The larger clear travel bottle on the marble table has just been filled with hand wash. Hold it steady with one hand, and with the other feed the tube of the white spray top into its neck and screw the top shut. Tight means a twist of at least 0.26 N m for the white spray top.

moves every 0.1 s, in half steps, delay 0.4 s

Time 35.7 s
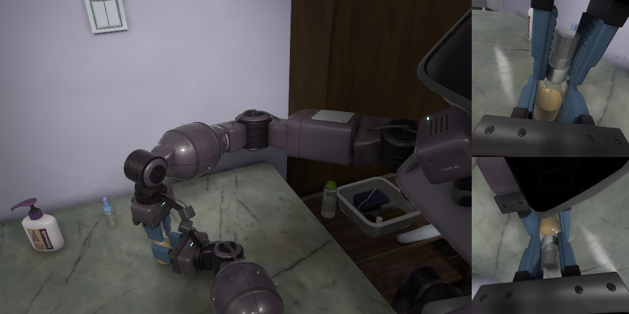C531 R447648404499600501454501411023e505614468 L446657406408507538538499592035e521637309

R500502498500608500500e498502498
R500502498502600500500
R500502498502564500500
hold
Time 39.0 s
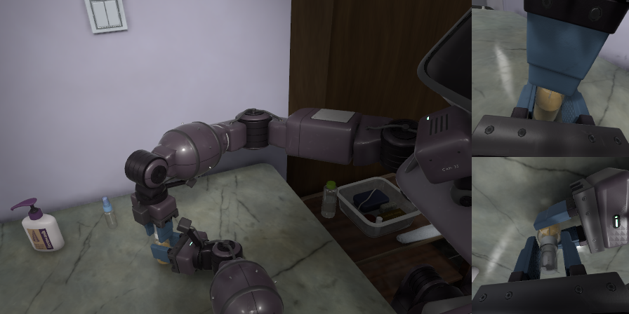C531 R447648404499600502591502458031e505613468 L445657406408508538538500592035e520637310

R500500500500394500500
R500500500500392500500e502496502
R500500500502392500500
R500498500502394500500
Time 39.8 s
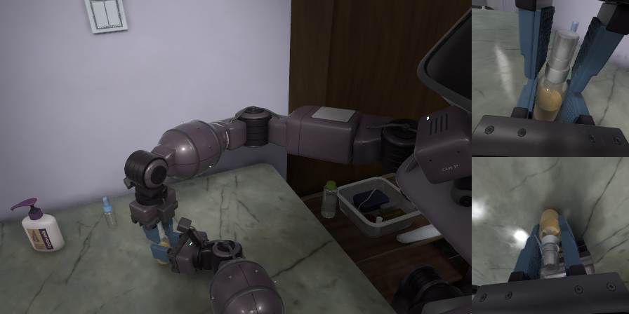C531 R447648404498600502539499592031e506612468 L445657406408508538538500592035e520637310

hold
R500500500500500500487
R500500500
hold
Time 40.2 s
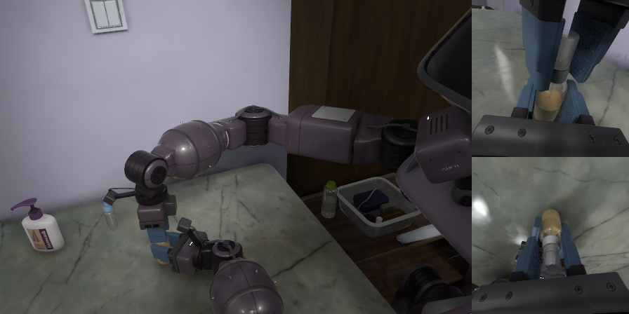C531 R447648404499600501493499600031e506611468 L445657406408508538538500592035e520636310

hold
hold
hold
R500500498500524500492
R500500498500568500500
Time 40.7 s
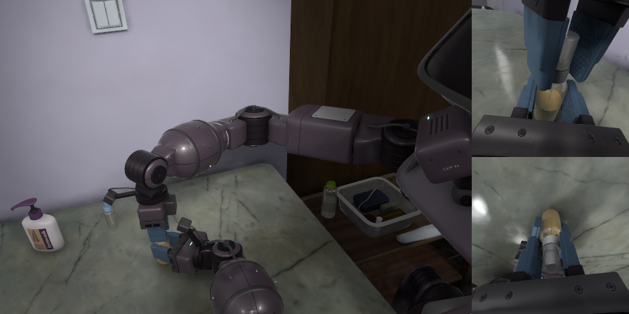C531 R447648404499600501493499600023e506611468 L445657406408508538538500592035e520637310

R500500498500600500500
R500500500498610502500e498500500
R500500500498610502500
R500500500500610502500
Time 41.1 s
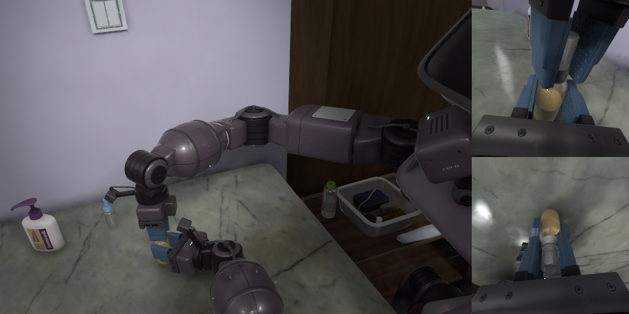C531 R447648404499600502506498600023e506611468 L445657406408508538538500592035e521637310

R500500498500610502500
R500502500500610502500e500500500
R500502500500610502500
R500502500500610502500
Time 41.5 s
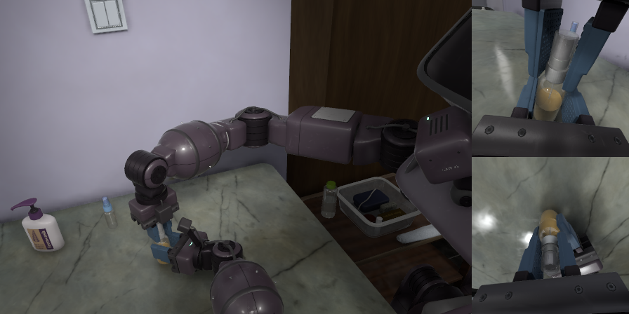C531 R447648404499600502577500564023e506612468 L445657406408507538538500592035e520637310

R500502500500610502500e500500500
R500502500500610502500
R500502500500610502500
R500502500500610502500
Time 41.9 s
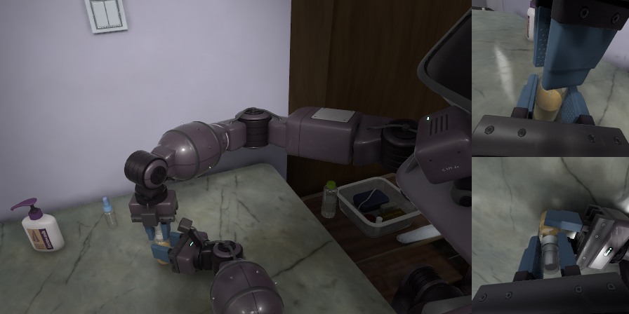C531 R447648404499600502597501477023e505613468 L446657406408507538538500592035e520637310

R502502500500610502500e500500502
R502502500500610502500
R502502500500610502500
R502502500500608500500
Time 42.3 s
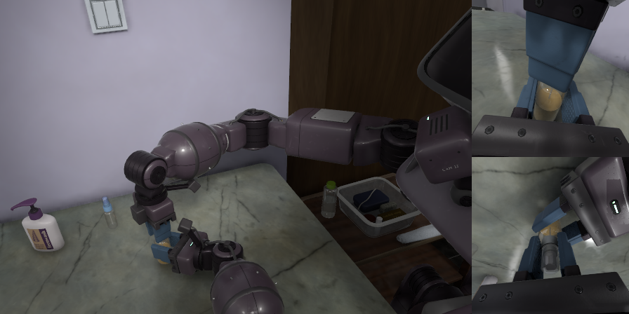C531 R447648404499600501558502419023e506613468 L446657406408507538538500592035e521637310

R502502498500608500500e500500498
R500502498502610500500
R502502498502610500500
R502502500500610500500
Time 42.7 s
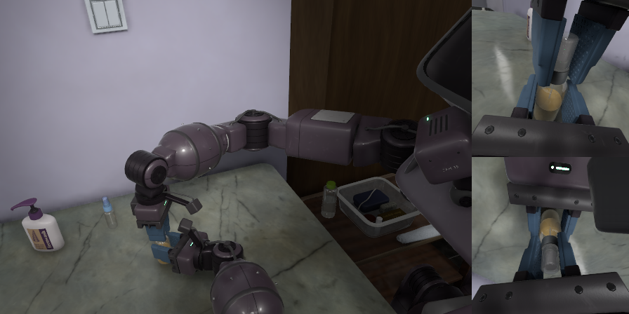C531 R447648404499600501471500404023e506615468 L446657406408507538538500592035e520637309

R502502500500602500500e500500500
R502500498500588500500
R500500498502570500500
R500502498502552500500
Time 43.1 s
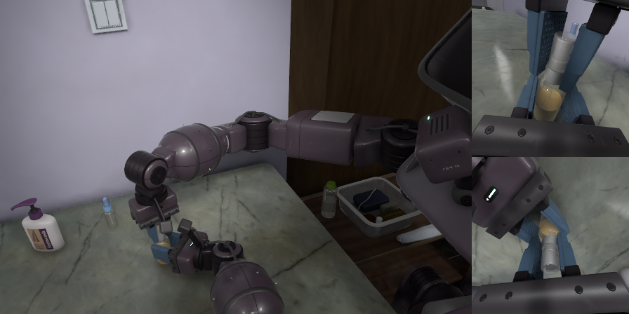C531 R447648404499600501415500447023e506615468 L446657406408507538538499592035e521637309

R500500498500534500500
hold
R500500498500506500500
hold
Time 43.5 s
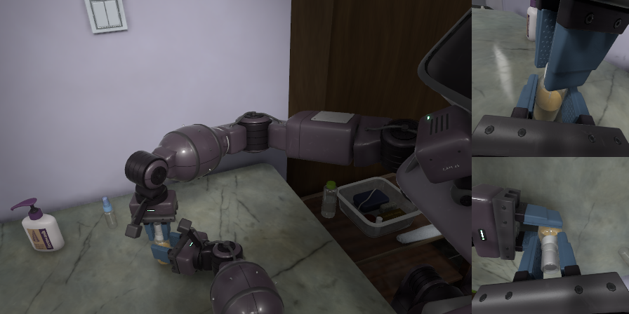C531 R447648404499600502400499504023e506615468 L446657406408508539539499592035e521637309

hold
R500500500500500500500
hold
hold
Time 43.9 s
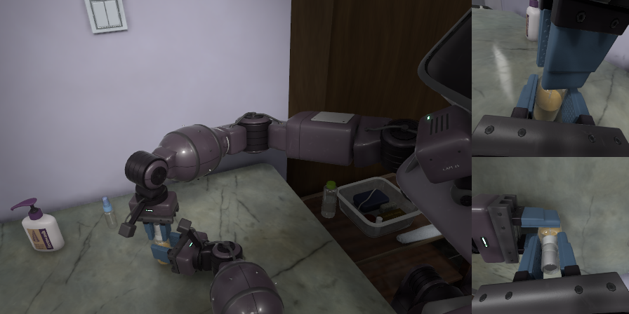C531 R447648404499600502401498514023e506616467 L446657406408508539540499592035e521637309

hold
R500500500500500500500
hold
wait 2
R500500500500502500523 L500500502500498500490
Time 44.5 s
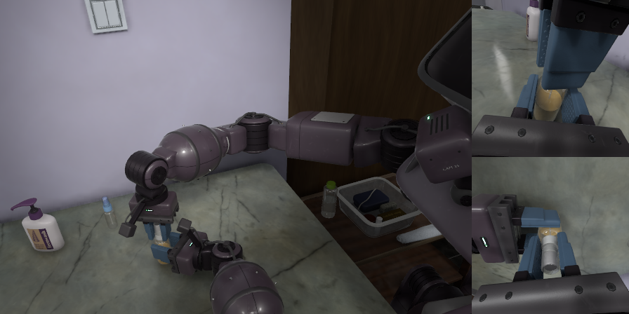C531 R447648404498600502401498514023e506616468 L446657406408508539539500592035e521637309

hold
hold
hold
hold
R500500500500500500500
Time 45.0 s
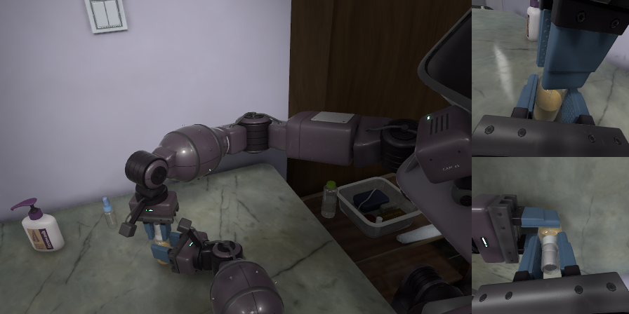C531 R447648404498600501401498513023e506616468 L446657406408508539539500592035e521637309

R500498500 L498500500500500500536
R500492498500502500500
R500482498500504500500
R500466500
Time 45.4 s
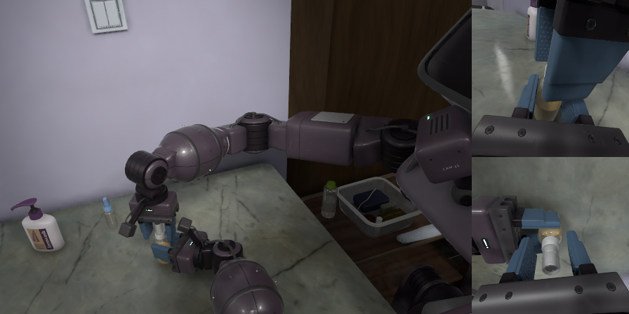C531 R447648404498600502401498514046e506616468 L446657407408508538538500592034e521637310

R500452500 L500500498
R500438500 L502500498
R500432500 L507500497
R500436500e498466491 L518498493
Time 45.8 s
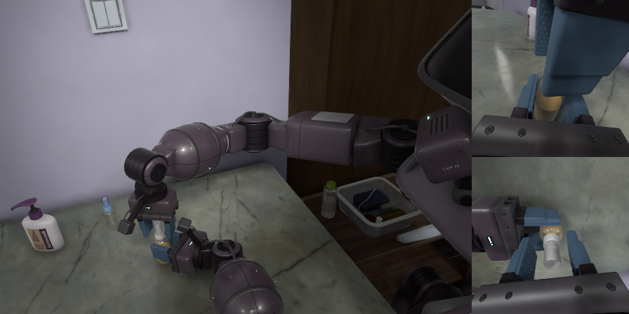C531 R447646404498600502401498515046e506615467 L445657407408508538538500592042e521637310

R500450498e499462496 L528494489
R500468500e500468498 L544488482
R500484502e500480500 L555482478
Re500488500 L559474476
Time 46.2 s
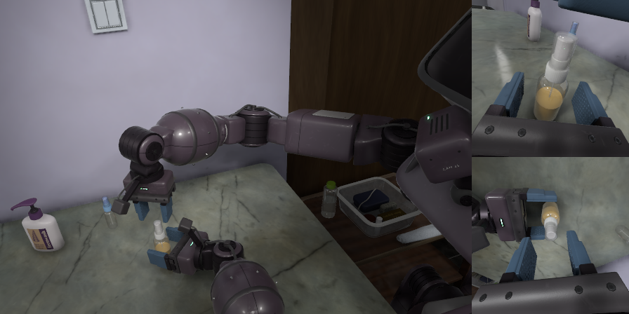C531 R447632404498600501401498515046e505610466 L446657406408508538538500592070e521637309

L557474480
L542476483
L529484487
L513492494
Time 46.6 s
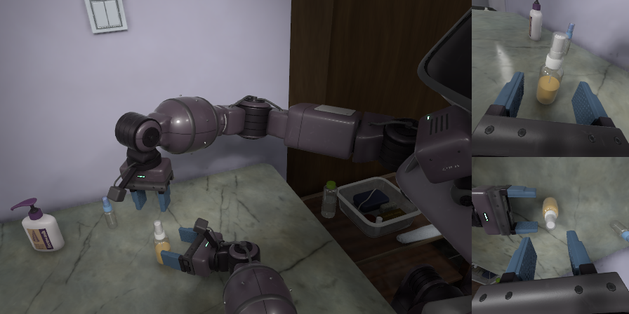C531 R447626404498600502401498515046e505603465 L458653401408508538538500592070e521635300

hold
hold
hold
hold
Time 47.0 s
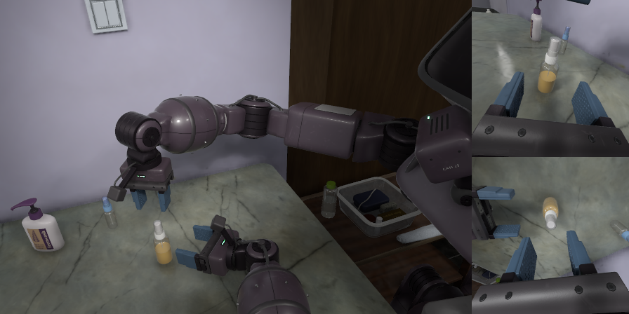C531 R447626404498600502401498515046e505603465 L465649398408508538538500592070e522634296

R500500500
L500500500
hold
hold
